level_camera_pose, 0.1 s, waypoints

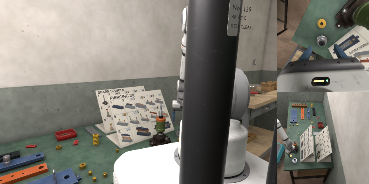R 260 347 973, 3 97 23, -99 0 15, 77. Base. Camera 462, 0 18 98, 100 0 0
R565587493503597523401500515077 B500500500

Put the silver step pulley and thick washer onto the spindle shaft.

R567588499501600508401500516077
